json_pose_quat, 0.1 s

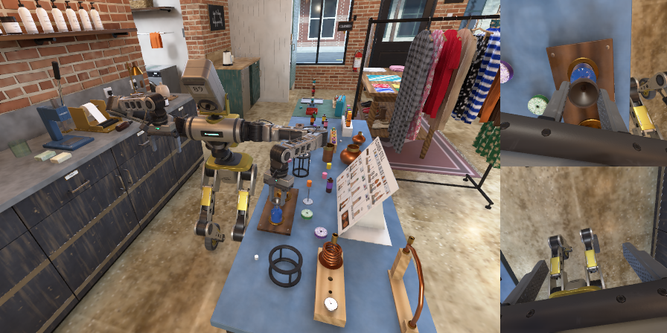R 315 -134 281, 0 0 -100, 0 -100 0, 110. L 386 368 121, 7 -3 -100, -40 -92 0, 41. Base. Camera 1159 463 751, -83 -22 -51, -23 97 -4
{"right": {"position": [0.315, -0.134, 0.281], "rotation": [0.001, -1.000, 0.000, 0.000], "gripper": 0.110}, "left": {"position": [0.386, 0.368, 0.121], "rotation": [0.008, 0.978, -0.203, 0.038], "gripper": 0.041}, "base": [0.000, 0.000, 0.000]}

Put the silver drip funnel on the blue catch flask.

{"left": {"position": [0.386, 0.368, 0.113], "gripper": 0.031}}
